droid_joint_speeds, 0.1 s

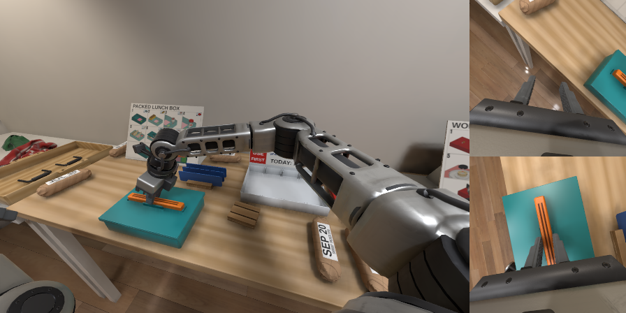R joints 92 27 -95 88 -96 61 20, 550 -34 947, 33 30 -90, 68 -73 0, 21. L joints 60 -18 35 92 -23 -109 133, 587 266 1010, 53 -15 -84, -27 -96 0, 49. Torso joints 390. Base. Camera 115 -49 1289, 73 -47 -49, -54 -84 0

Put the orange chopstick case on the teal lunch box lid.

[0.00, 0.00, 0.00, 0.00, 0.00, 0.00, 0.00, 1.00, 0.00, 0.00, 0.00, 0.00, 0.00, 0.00, 0.00, 0.56, 0.000, 0.000, 0.000, 0.00]
